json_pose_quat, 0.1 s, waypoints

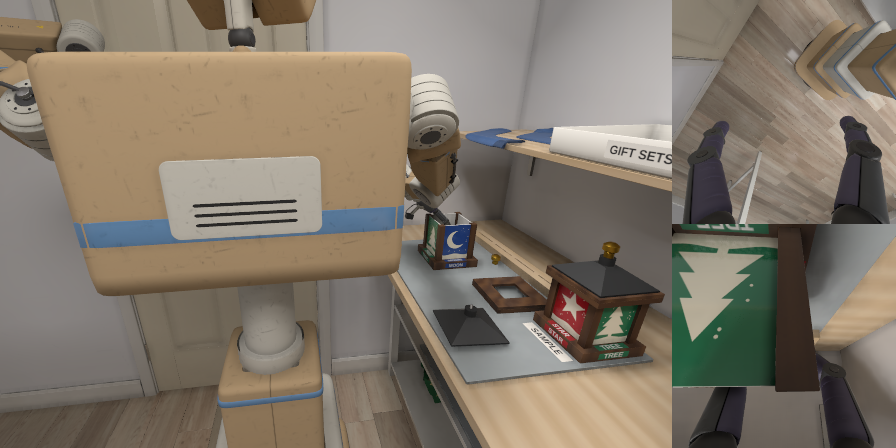R 500 -576 118, 4 -69 -72, 100 1 4, 0, tips 0 -6 146, 0 8 146. L 274 331 337, -1 0 -100, -72 -70 1, 126, tips 0 75 146, 0 -74 147. Base. Camera -535 -62 543, 93 -11 -36, -13 -99 -1
{"right": {"position": [0.500, -0.576, 0.118], "rotation": [0.279, 0.656, 0.655, -0.250], "gripper": 0.000, "thumb": [0.000, -0.006, 0.146], "index": [0.000, 0.008, 0.146]}, "left": {"position": [0.274, 0.331, 0.337], "rotation": [0.003, 0.921, -0.390, -0.002], "gripper": 0.126, "thumb": [0.000, 0.075, 0.146], "index": [0.000, -0.074, 0.147]}, "base": [0.000, 0.000, 0.000]}

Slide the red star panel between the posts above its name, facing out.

{"right": {"position": [0.500, -0.577, 0.118], "rotation": [0.281, 0.655, 0.655, -0.252], "gripper": 0.002, "thumb": [0.000, -0.009, 0.146], "index": [0.000, 0.011, 0.146]}, "left": {"position": [0.274, 0.331, 0.338], "rotation": [0.006, 0.922, -0.388, -0.007]}, "base": [-0.001, 0.000, 0.000]}
